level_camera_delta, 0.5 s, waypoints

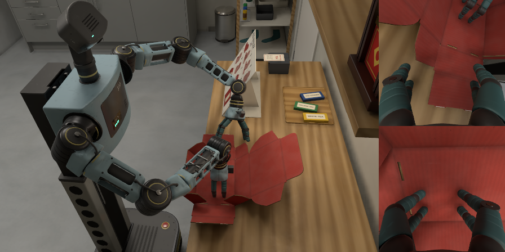R 40 1016 782, 0 100 0, 12 0 99, 58, tips 19 -37 131, 19 37 131, -19 39 131, -19 -37 131. L 115 984 1026, -16 82 -55, -96 -27 -11, 112, tips 19 66 131, 19 -66 131, -19 -66 131, -19 66 131. Base. Camera 1033, -5 66 75, 100 8 0

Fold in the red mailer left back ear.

R500508499500500500505t500498500i500503501m500502501r500500501 L475505460498497494500t500500500i500500500m500500499r500500500 B500500500
